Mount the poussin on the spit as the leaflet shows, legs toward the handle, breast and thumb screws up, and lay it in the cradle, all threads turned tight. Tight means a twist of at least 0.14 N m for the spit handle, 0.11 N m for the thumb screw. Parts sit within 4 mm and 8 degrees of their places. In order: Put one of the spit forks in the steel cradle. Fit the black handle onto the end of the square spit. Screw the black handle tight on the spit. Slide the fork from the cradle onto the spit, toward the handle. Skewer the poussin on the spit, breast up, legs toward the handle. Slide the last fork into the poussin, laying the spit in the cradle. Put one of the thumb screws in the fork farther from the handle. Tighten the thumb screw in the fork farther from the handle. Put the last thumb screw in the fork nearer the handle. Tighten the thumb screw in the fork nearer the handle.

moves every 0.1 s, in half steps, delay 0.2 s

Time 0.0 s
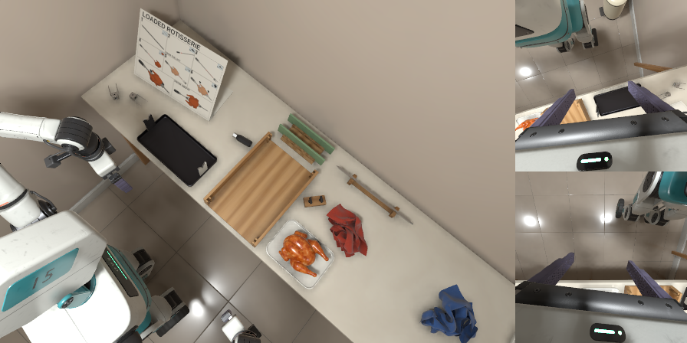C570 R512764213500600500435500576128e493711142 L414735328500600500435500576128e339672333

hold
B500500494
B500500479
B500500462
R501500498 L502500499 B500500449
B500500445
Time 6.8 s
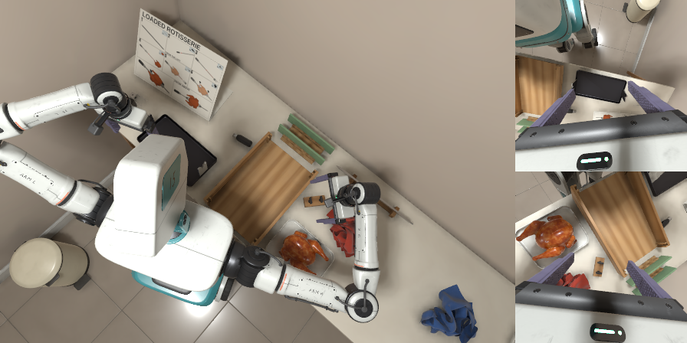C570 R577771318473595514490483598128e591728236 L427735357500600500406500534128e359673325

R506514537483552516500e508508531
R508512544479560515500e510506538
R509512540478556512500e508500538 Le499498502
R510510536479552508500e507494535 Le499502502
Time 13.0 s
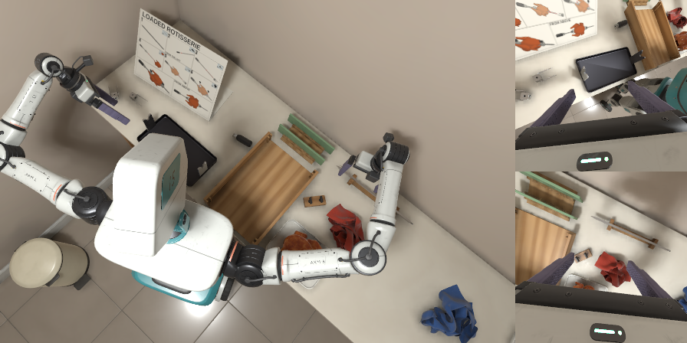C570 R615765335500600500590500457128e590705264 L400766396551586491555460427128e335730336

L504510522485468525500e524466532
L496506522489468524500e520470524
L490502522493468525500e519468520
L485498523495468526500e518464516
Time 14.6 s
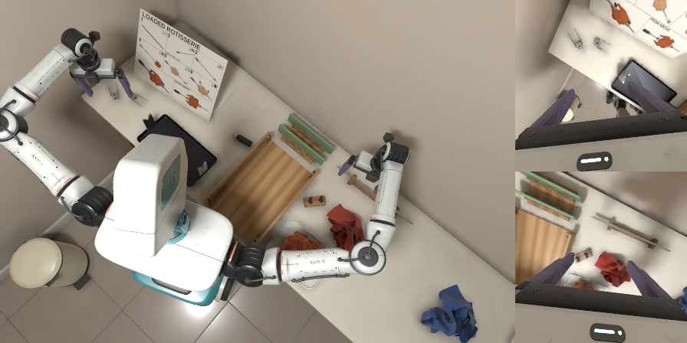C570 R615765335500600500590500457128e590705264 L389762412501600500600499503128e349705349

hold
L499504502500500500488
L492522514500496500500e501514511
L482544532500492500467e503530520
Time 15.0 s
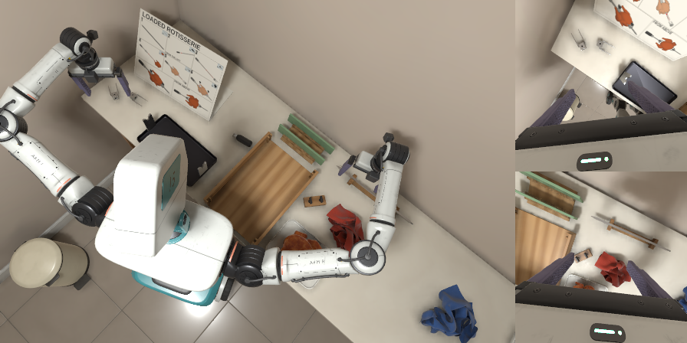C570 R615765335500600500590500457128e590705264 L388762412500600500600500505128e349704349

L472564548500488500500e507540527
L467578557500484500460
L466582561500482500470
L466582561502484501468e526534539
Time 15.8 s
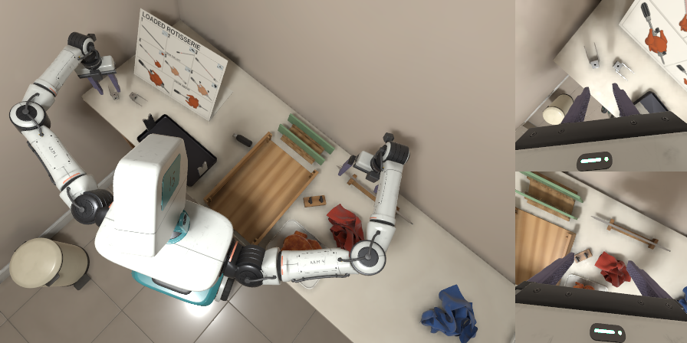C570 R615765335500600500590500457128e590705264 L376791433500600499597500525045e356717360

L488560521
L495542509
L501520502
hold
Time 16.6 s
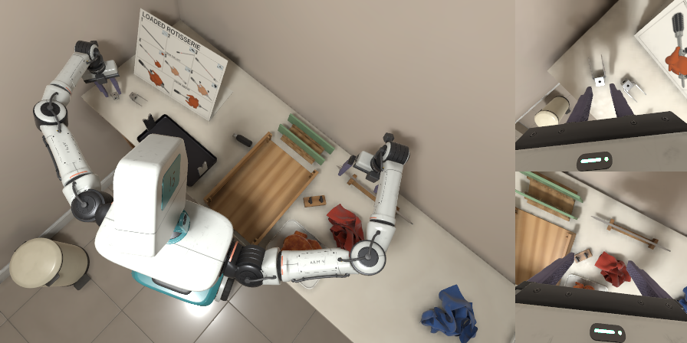C570 R615765335500600500590500457128e590705264 L372808441500600500595500532042e364726368

L498520501500496500500
L498530501500496500500
L498534501500496500500
L498534501
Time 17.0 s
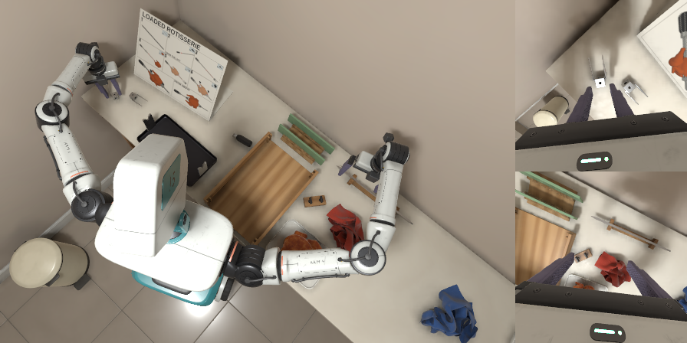C570 R615765335500600500590500457128e590705264 L372811441500600500594500533042e365727368

L500532500
L500526500
L500520500
L500510500
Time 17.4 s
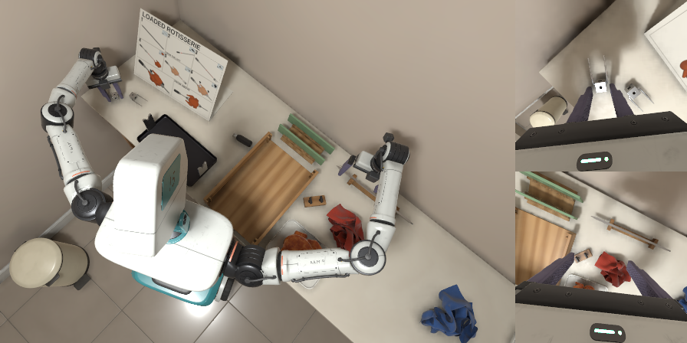C570 R615765335500600500590500457128e590705264 L371818441500600499594500535042e366731369

hold
hold
L500500500502500501460
L500500500502500501460
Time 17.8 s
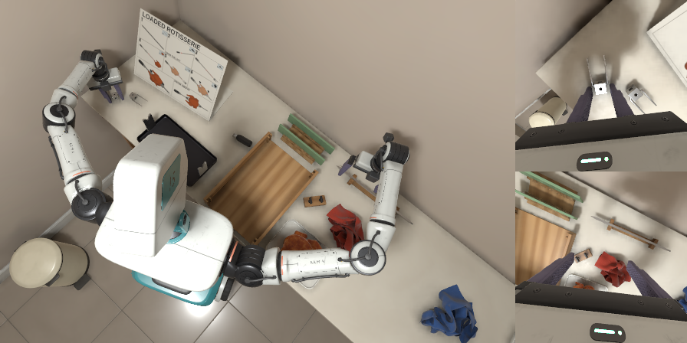C570 R615765335500600500590500457128e590705264 L371820441500600500594500535042e367732369

L500500500500500500460
hold
hold
L500500500500500500475
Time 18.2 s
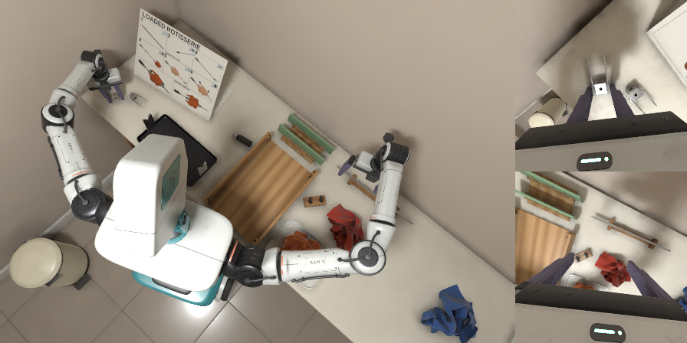C570 R615765335500600500590500457128e590705264 L371820441500600500594500535036e366732369

hold
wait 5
L500482500
L501460498
L509434492500506500500
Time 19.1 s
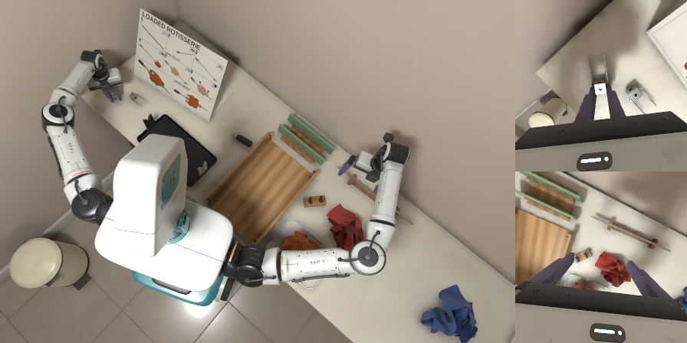C570 R615765335500600500590500457128e590705264 L371820441500600500594500535024e366732369

L520418481500512500500
L533414466499520502500
L545418453498528501500e469452470
L556430443498530499500
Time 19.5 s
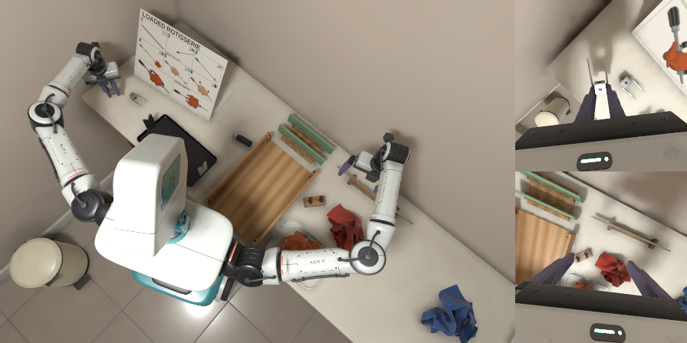C570 R615765335500600500590500457128e590705264 L374805438499600501596500529024e362725366

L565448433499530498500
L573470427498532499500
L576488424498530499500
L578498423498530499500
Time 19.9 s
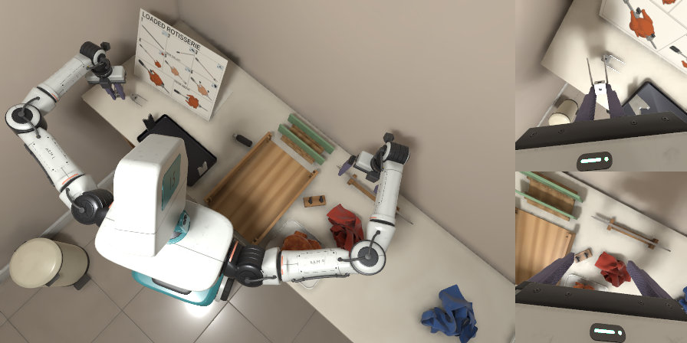C570 R615765335500600500590500457128e590705264 L387791425499600501600501506024e354717359

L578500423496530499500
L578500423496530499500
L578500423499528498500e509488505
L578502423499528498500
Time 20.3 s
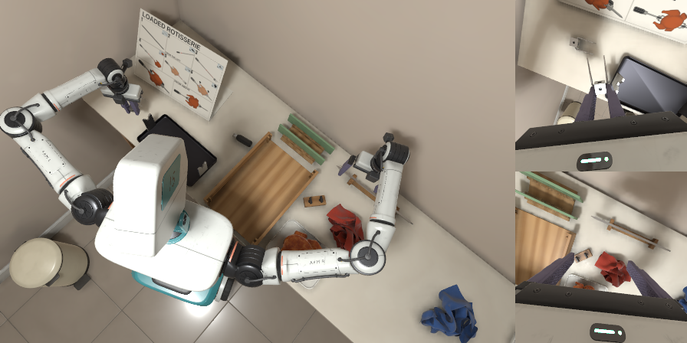C570 R615765335500600500590500457128e590705264 L404790408499600500598501483024e351717356

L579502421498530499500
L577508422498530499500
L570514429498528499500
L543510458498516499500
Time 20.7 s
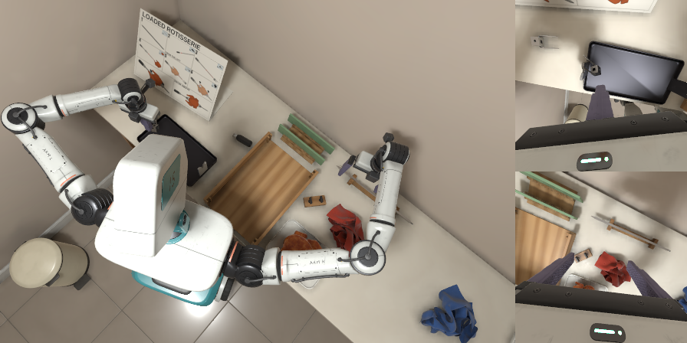C570 R615765335500600500590500457128e590705264 L421791391499600501592501461000e354714358

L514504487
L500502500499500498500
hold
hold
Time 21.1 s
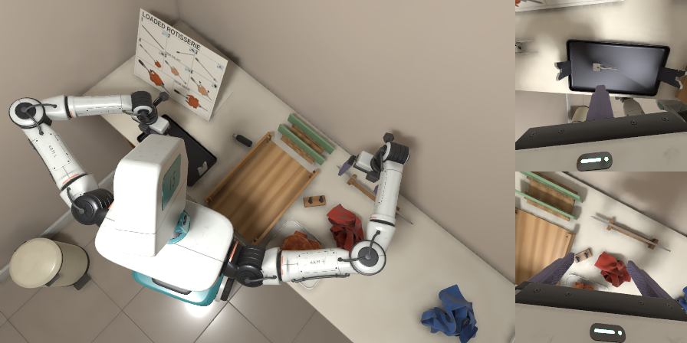C570 R615765335500600500590500457128e590705264 L429792383499600501588501452000e359713361

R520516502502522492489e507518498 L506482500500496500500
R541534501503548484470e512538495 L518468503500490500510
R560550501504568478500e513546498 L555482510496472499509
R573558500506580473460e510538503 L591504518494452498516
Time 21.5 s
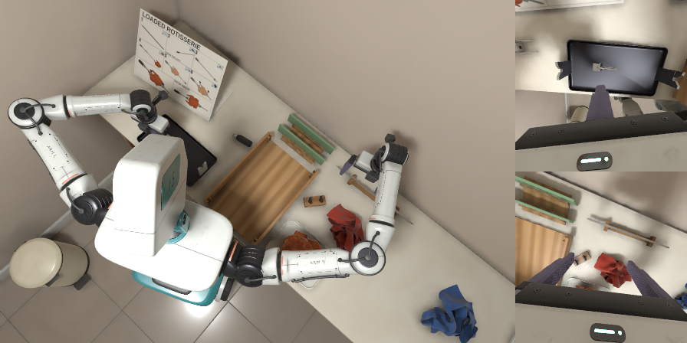C570 R618767335504600501584497446128e591707264 L430790383500600500589500454000e358712361

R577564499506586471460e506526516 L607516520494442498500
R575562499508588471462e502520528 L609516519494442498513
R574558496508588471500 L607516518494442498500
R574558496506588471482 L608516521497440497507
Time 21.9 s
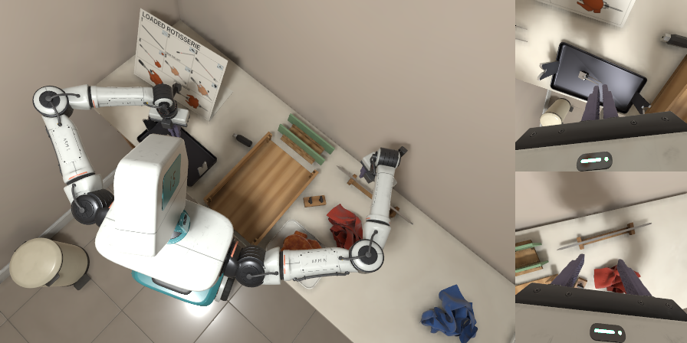C570 R634780335524597496536487408070e593715266 L449791387501600496599499488016e374708369

R574560496506588471500e489530574 L608516521497440497500
R570560495506584471488 L607516520495442496508
R559558490505570474500 L601514519497446497500
R548552491506554481500 L593514518497450497507
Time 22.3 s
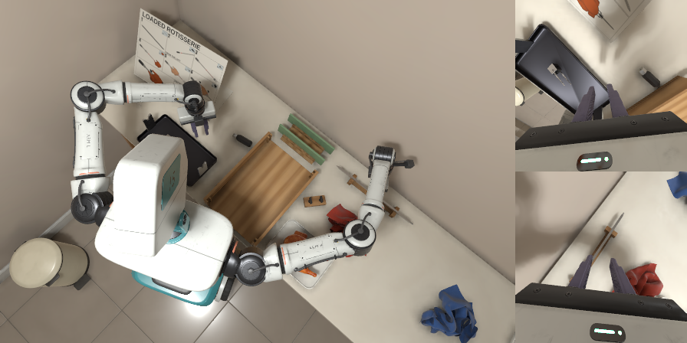C570 R650793334537591479468491406033e592720279 L473794391504600493594499533038e397709375

R536546490504534487500 L594514519497450497500
R524538490502514494500 L603514519497446497505
R515526492 L599520518497448497500
L587530515497454497500
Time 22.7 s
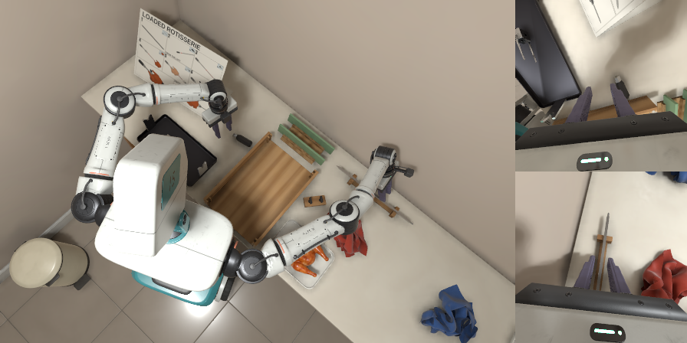C570 R659805331538587468437500423031e586730295 L495797395508599492574499567050e417714375

L557538510499470498500
L526540503501488498500
L506530502
hold
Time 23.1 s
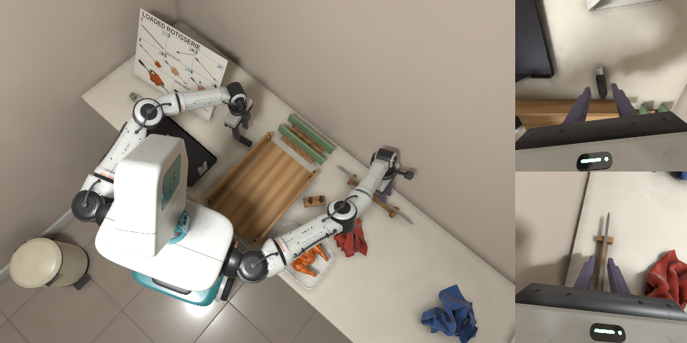C570 R661807330538587469437500423031e586733297 L511804397511599492552501586050e436722371

hold
hold
R500512494 L500510500
R501526488 L500522500
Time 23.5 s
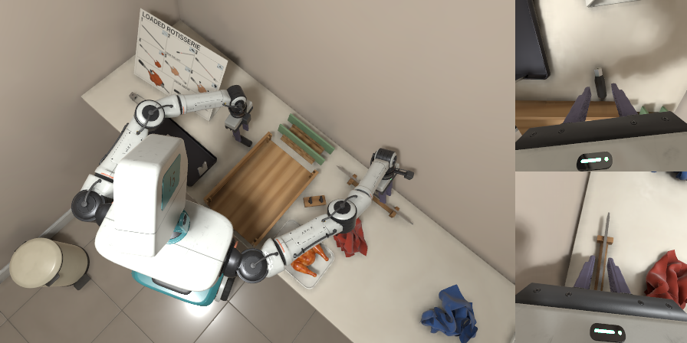C570 R661807330538587469437500423031e586733297 L511807397512599493552500586050e437724371

R506530487498500499500 L501532498500498500500
R509526490 L501534498
R509524492 L501534496
R509522492 L503530497
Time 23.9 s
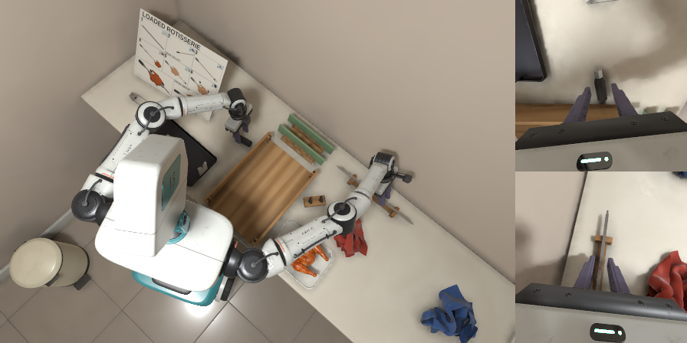C570 R662812328539586468437500423031e586735296 L511812397512599493551500586050e437726371

L502526499
L500520500
R500500500 L500510500
hold
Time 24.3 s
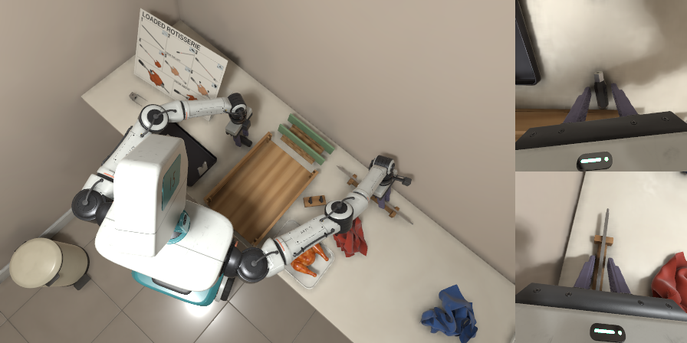C570 R663815327539587468437500423031e585738297 L512818396512599493551500586050e438730371

hold
R500500500500500500469 L500500500500500500460
L500500500500500500460
L500500500500500500460
L500500500500500500460
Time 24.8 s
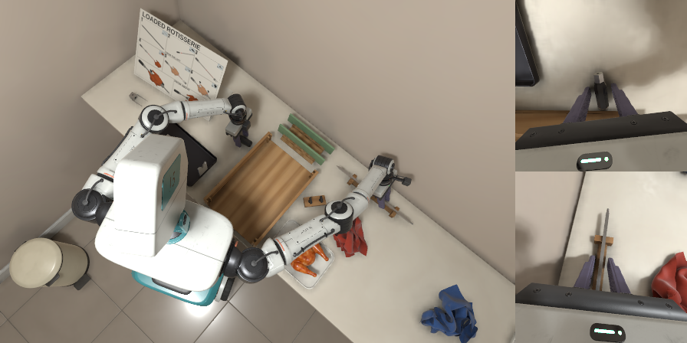C570 R663815327539586468437500423031e585738297 L512819396512599493551500586050e438731371

L500500500500500500473
hold
hold
hold
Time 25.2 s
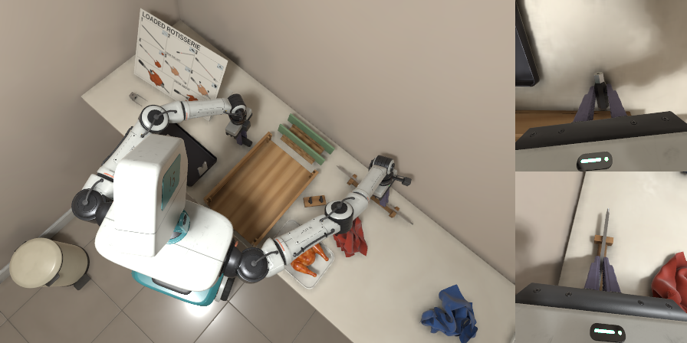C570 R663815327539587468437500423007e585738297 L512819396512599493551500586027e438731371

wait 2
R500482500 L500480500
R500462500 L498460499
R500440500 L480440498
R500424500 L458428494
R498410499 L435428494500500500500
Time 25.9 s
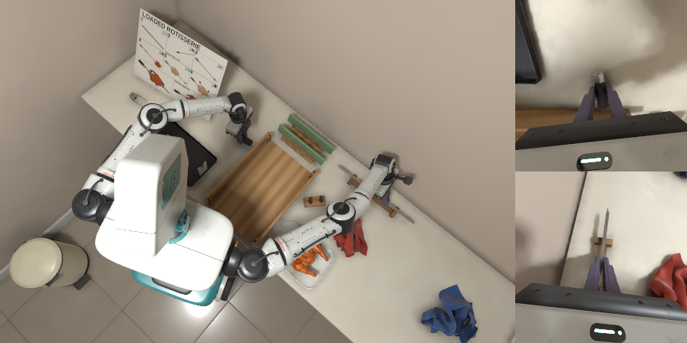C570 R663812327539586468437499422007e586736296 L512815396512599493551500586027e437728371

R498406499 L419434491e415434513
R500418500 L412438489
R500438500 L409438490
R499464502 L409440490
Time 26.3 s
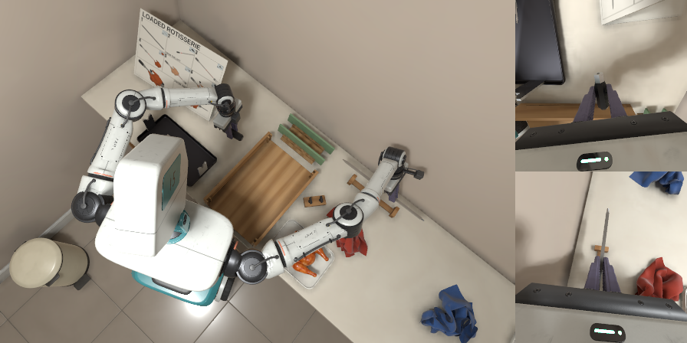C570 R663793327539586468437500423007e588726292 L499800395513599494551499586027e422714375

L413440492
L425450493
L443462494
R500500500 L468480495
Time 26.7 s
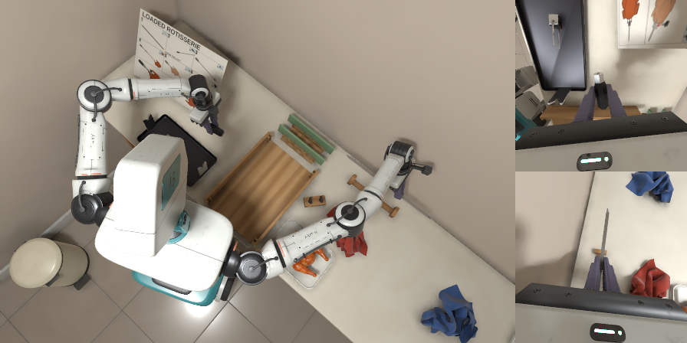C570 R663784327539586468437499423007e587722293 L479786393513599494551499586027e401704374

L490494499
hold
hold
hold
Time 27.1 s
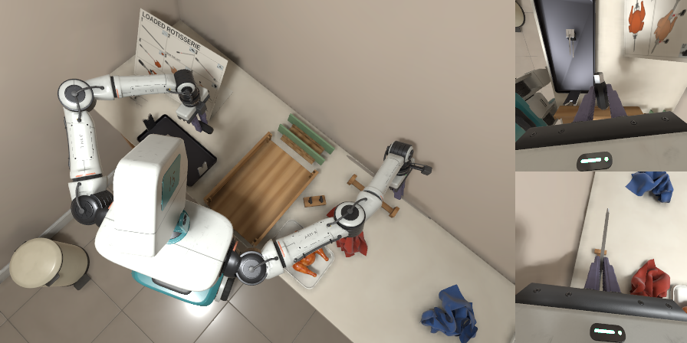C570 R663785327539586468437500423007e587722292 L471781392512599493551500586027e393702372

B500500494
B500500483
B500500471
R501500496 L502498499 B500500460
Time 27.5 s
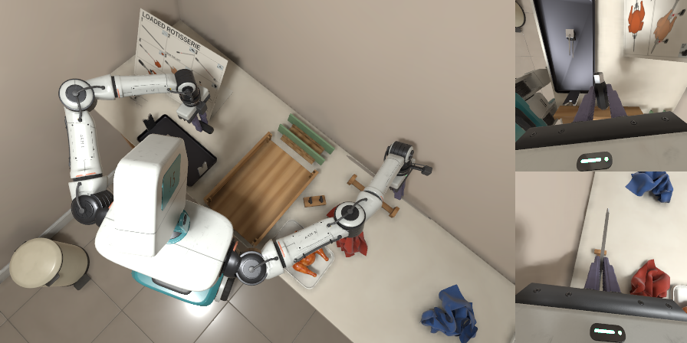C570 R663785326539586468436500423007e587722292 L472781392512599493551500586027e394702372

R501500496 B500500450
R501500496502502501500 B500500442
L501500498 B500500435
R499498498 B500500430
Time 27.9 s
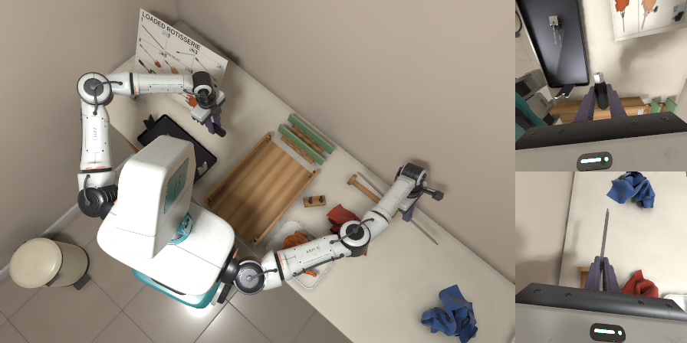C570 R669785301535586463428500431007e589722276 L487781389511599492561500579027e407702379

L501500498 B500500426
B500500424
B500500424
L500498500 B500500427
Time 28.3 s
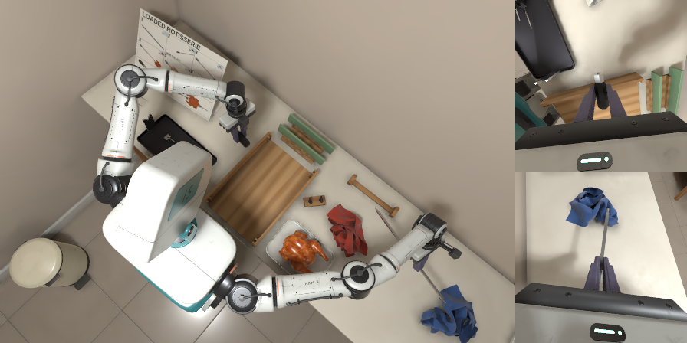C570 R671785254526587457414500449007e588722247 L512781380509599490577500564027e432702387

B500500431
B500500437
B500500444
R499498502 L499500502 B500500453
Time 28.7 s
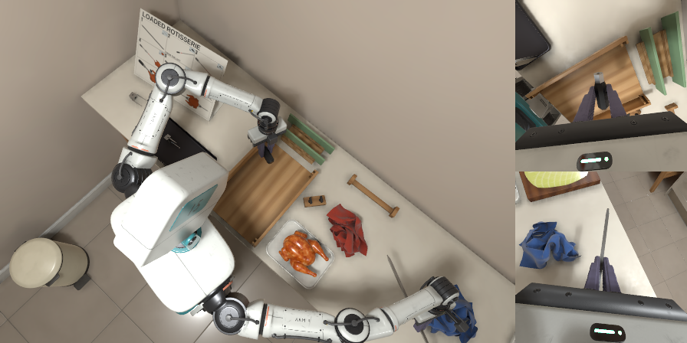C570 R662785206515587453405500469007e579722217 L536781364506599488589500545027e459702389

B500500463
R501498504 B500500474
L498500501 B500500486
R500498506 L497500503 B498500496
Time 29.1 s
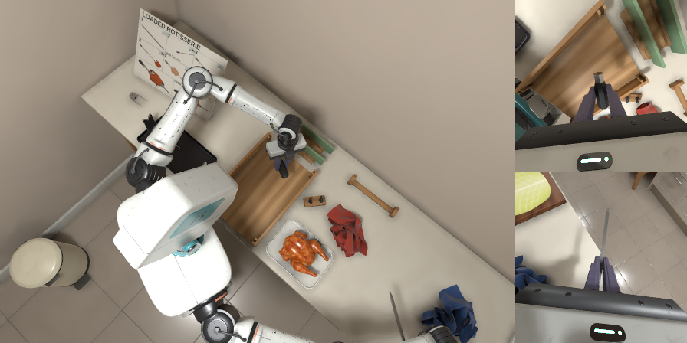C570 R650785176508587451401500484007e570722200 L549781352504599487595500532027e477702388

B490500500
B477500501
R497496495500498500500 B465500500
B455500500
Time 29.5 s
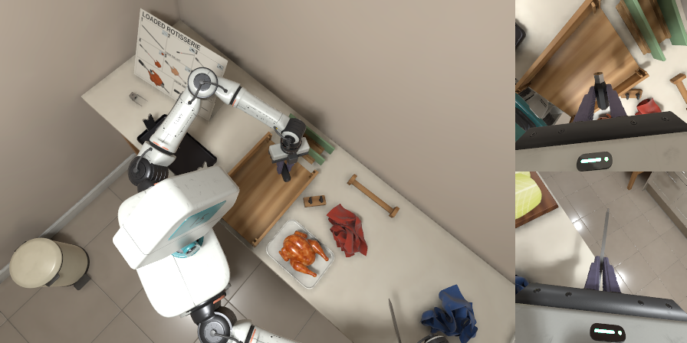C570 R647785172506587450401500486007e567722197 L550781349504599487596500529027e478702387

B447500500
B441500500
B438500500
B437500500
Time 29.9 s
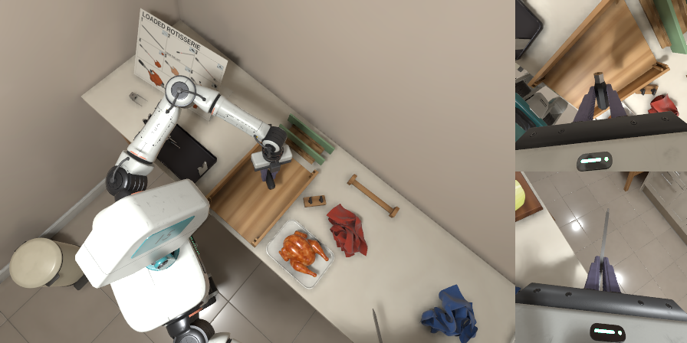C570 R630785163507586450401499485007e551722188 L533781340504599487596500529027e461702378

B439500500
B444500500
R499500502 B451500500
B460500500
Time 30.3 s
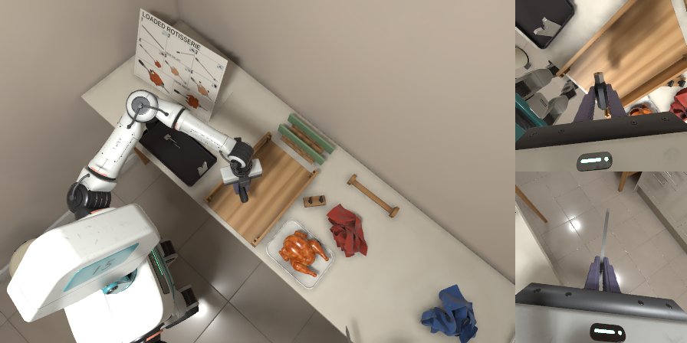C570 R606785150507586450401500485007e526722175 L508781327504599487596500529027e437702365

B470500500
B482500500
B493500501
B500500507
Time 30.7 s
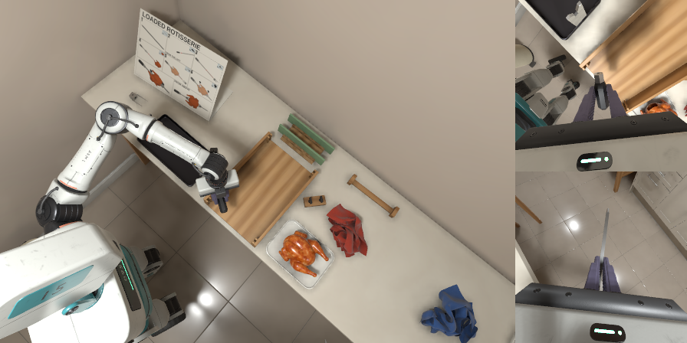C570 R589785141507586450401500485007e510722166 L491781318505599487596499529027e420702356

B502500517
B501500528
R499496504 B499500539
R501496504 L498500501 B499500548
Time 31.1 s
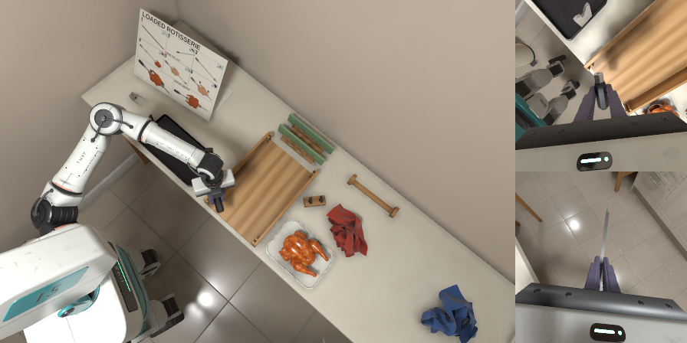C570 R590785145508587451401500483007e510722168 L488781320504599487595500532027e416702356

L498500501 B499500556
B500500563
R499498502 L498498501 B500500570
B500500574
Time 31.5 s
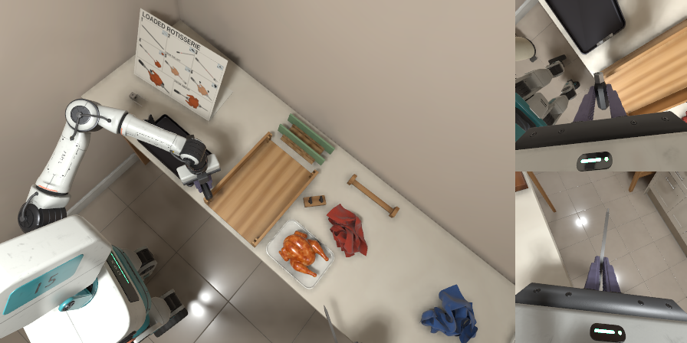C570 R601785174515587452405499469007e519723186 L475781332506599488589500545027e399702358

R499498502 B500500576
B500500577
B500500576
B500500574
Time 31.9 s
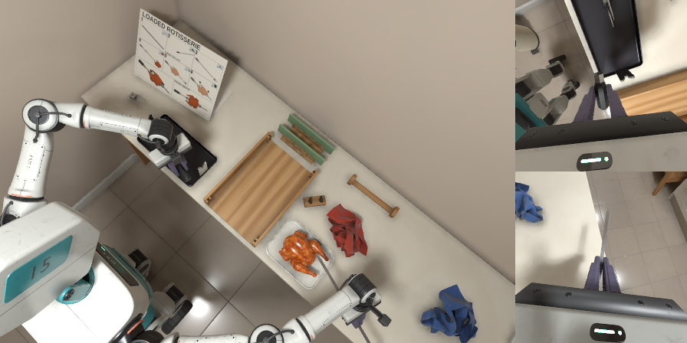C570 R610785222525586456414499449007e527723216 L452781348509599489577500564027e371702355

B500500570
B500500564
B500500557
B500500549
